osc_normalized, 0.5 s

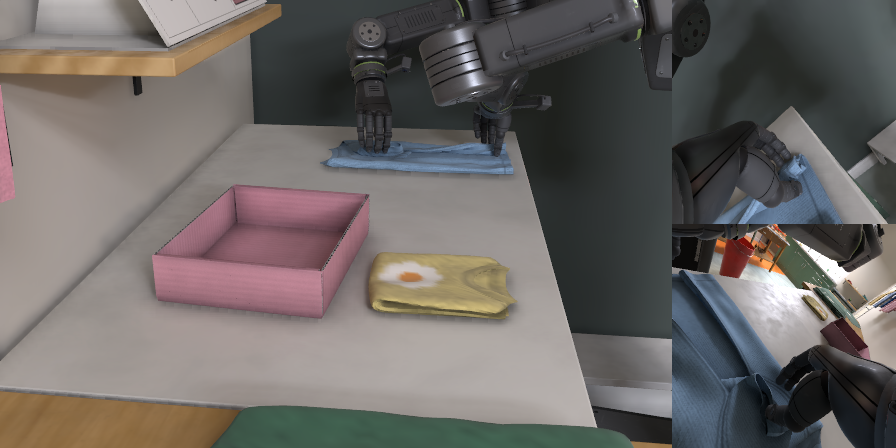R 551 -60 36, 0 0 -100, -42 91 0, 27, tips 13 19 104, 19 57 105, 3 59 105, -11 56 102, -24 59 92. L 347 -157 24, 4 -20 -98, -18 96 -21, 28, tips 12 -19 104, 17 -61 105, 4 -58 105, -11 -59 103, -23 -61 92. Base. Camera 195 1299 429, 29 -88 -37, -95 -31 -1

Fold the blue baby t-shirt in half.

[0.000, 0.104, -0.011, 0.078, 0.037, 0.001, 0.29, 0.001, 0.009, 0.002, 0.000, 0.000, 0.000, 0.000, 0.000, 0.000, -0.001, 0.006, 0.000, 0.000, 0.000, 0.000, -0.008, 0.117, -0.001, 0.250, 0.045, 0.001, 0.30, 0.001, -0.016, 0.000, -0.002, 0.007, 0.000, 0.001, 0.008, 0.001, 0.000, 0.000, 0.000, 0.001, -0.007, 0.000, 0.000, 0.000, 0.000]
